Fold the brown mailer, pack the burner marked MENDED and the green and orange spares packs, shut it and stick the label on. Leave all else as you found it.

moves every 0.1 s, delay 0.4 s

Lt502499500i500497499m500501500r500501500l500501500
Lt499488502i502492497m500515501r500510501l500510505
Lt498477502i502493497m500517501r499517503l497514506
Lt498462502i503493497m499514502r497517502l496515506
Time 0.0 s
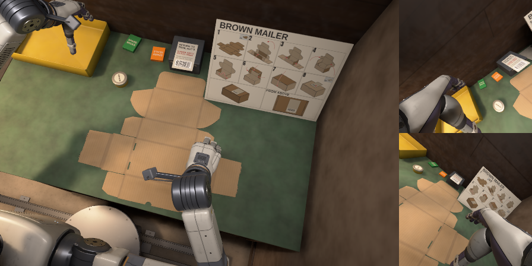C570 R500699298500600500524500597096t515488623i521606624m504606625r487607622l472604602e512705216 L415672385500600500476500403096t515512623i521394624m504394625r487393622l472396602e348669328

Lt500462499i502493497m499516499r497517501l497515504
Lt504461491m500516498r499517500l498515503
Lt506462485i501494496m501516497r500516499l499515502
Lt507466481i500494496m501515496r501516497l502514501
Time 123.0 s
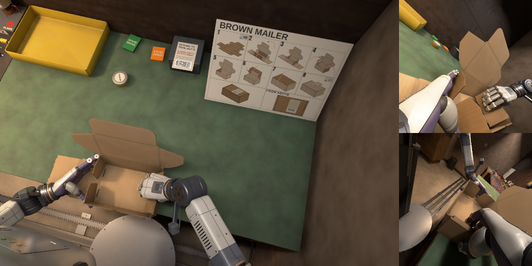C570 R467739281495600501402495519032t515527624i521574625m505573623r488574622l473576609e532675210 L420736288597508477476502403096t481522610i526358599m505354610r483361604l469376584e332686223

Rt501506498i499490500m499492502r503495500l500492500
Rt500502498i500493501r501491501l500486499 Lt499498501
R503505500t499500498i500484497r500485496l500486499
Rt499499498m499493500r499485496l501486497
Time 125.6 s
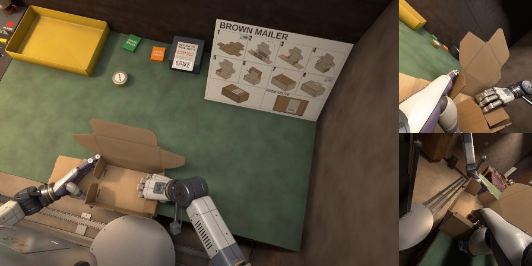C570 R468742280496600501402496519046t514530625i523589624m502593626r484589620l471587608e532675210 L421736288597507476476502403096t481521610i526358599m505354610r483361604l469376584e332686223

Rt500505499i498497500
hold
Lt517505504i499506506m500502501r500501501
Lt517506503i499508508
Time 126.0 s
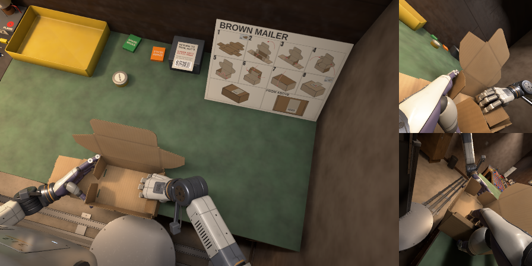C570 R468742281496600501402496519040t516529626i524583625m502586627r483586620l470588609e531675210 L421736288597507476476502403096t481521610i526358599m505354610r483361604l469376584e332686223

Lt517507502
Lt517505501i500506506
hold
Lt511499503i500504504
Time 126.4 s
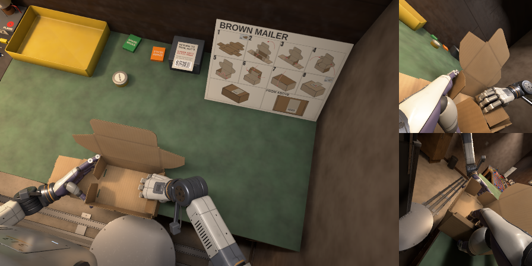C570 R468742280496600500402496519039t515529625i523582625m503585628r483586620l470588609e531675210 L421736288597507476476502403096t483522611i526359600m505355610r483362604l469376584e332686223

Lt506496503
hold
hold
hold
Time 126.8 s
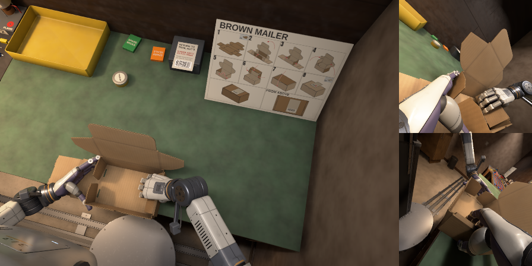C570 R468742280496600500402496519039t515529625i523582625m503585628r483586620l470588609e531675210 L421735288597507477477502403096t506530613i526361602m505357611r484362605l469376584e333686223

Lt509491506i500503503
Lt507490506i500505504
Lt508491506i500506505
Lt511492505i500507506
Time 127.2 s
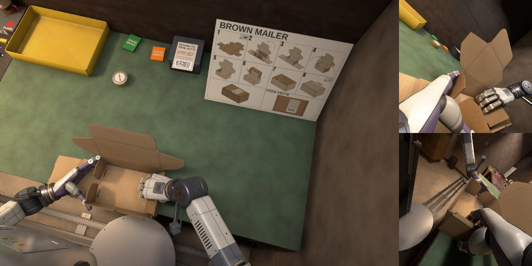C570 R468742280496600500402496519039t515529625i523582625m503585628r483586620l470588609e531675210 L420736288597507476476502403096t510529614i526361602m505357611r484362605l469376584e333686223

Li500508507
Lt514494503i499508507l496500500
Rt500505499i501506500 Lt512496502i499506506
Ri501510499
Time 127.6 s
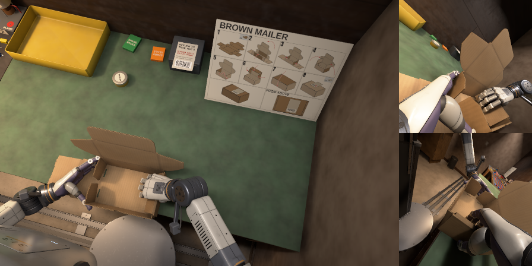C570 R468742280496600501402496519039t515529625i523582625m503585628r483586620l470588609e531675210 L420736288597507476476503403096t512527616i526362603m505357611r484362605l469376584e332686223

Ri502512499
Ri500502500m500499499
Rt499505499i500496500m500498499
Rm500497499
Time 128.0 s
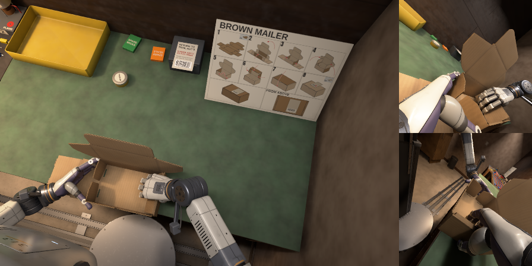C570 R468742280496600501402496519041t515529625i523585625m503585628r483586620l470588609e531675210 L420736288597507476476503403096t524525618i525365606m505357611r484362605l468376584e333686223

Ri499496500 Lt513502498i501496496
Rm500496500 Lt517503496i501493493
Lt517505495i502493493
Lt516507492i502495494
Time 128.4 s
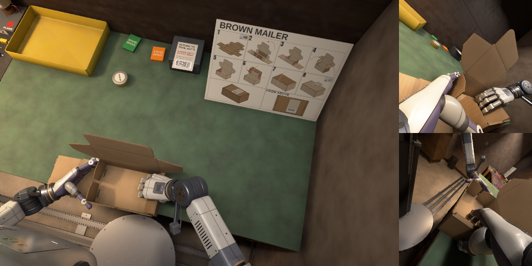C570 R468742280496600501402496519043t515529625i524588624m503585627r483586620l470588609e532675210 L420736288597507476476503403096t526524618i525365606m505357611r484362605l468376584e333686223

Lt508507494i501499499
Lt504507494i499503503
hold
hold
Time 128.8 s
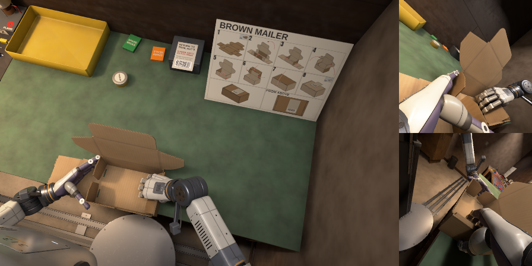C570 R468742280496600500402496519040t514529625i523586624m503583627r483586620l470588609e531675210 L420736288597508476476503403096t542525616i527358599m505357611r484362605l468376584e332686223

Lt503499499i499505505
Lt505497500
Lt506497500i498505505
Lt504498500i498505505
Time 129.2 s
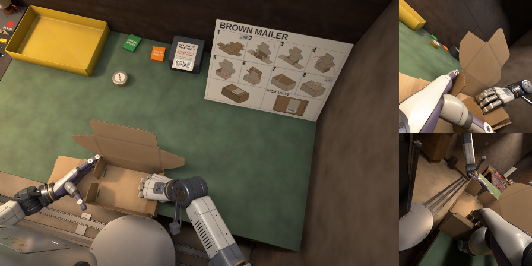C570 R468742280496600500402496519040t514529625i523586624m503583627r483586620l470588609e531675210 L420736288597508476476503403096t548532609i526358599m505356610r484362605l468376584e332686223

Lt501499500i498505505
Rt500498500i498492501m501494498r504493501l502495500 Li498505505
Rt500497500i499493502m501486498r503492502l500485502
Rt500496500i501488500r501485498l499485502
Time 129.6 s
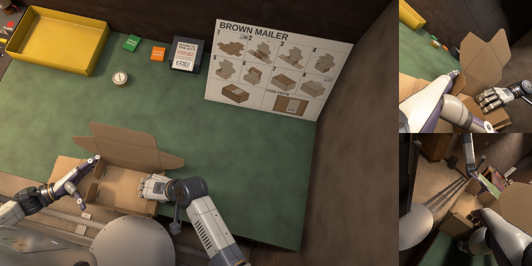C570 R468742280496600500402496519040t514529625i523586624m503582627r483586620l470588609e531675210 L420736288597507476476503403096t553531609i526360601m505356610r484362605l468376584e333686223

Ri501484497r500485497l499485501
Rt500501500i500484497r500485496l501485499
Ri499487498r501487497l503486498
Rt500502500i499488498m500498500r502488496l504487497
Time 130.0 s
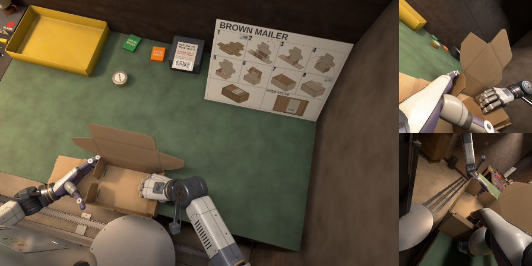C570 R467742280496600501402496519036t514526626i522579626m503575626r486579622l470579610e531675210 L420735288597507477476502403096t553531608i525361602m505356610r484362605l468376584e333686223

Ri499487496r502487495l505488496
Rt500502500i498486495r502487493l505488495
Rt500504499i498486493r502487493l505488495
Rt500505499i499486493r502488493l505489494
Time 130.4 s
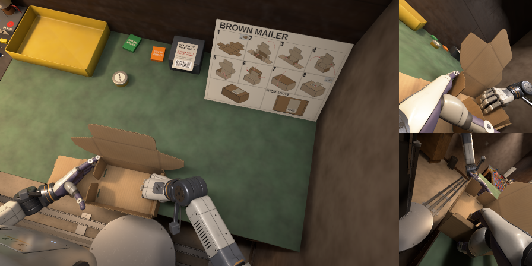C570 R467742280496600501402496519025t514526626i522563623m504569625r486562618l472560609e531675210 L420735288597507477476502403096t553531608i525361602m505356610r484362605l468376584e333686223

Ri499486493r501489494l505489494
Rt499508500r500490495l505489494
Rt506496500i500495499m500493499r500499503l500500502
Rt515478498i502500502m500492501r501503504l499505503 Li501500500
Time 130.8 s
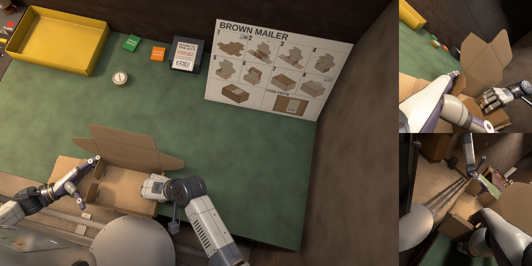C570 R466742280496600500402496519021t514524626i521553620m504568626r489552614l475550606e531676210 L420735288597507476476502403096t553531608i525361602m505356610r484362605l468376584e333686223

Rt515474497i502504503m500492501r500509505l497511504 Lt503499499i501500501
Rt514481497i503507504m500492500r502515506l497513504 Lt505498499i502502503
Rt512497498i504507504r503515505l496512503 Lt507498498
Rt512506499i504506503r502505502l499502500 Li501504504
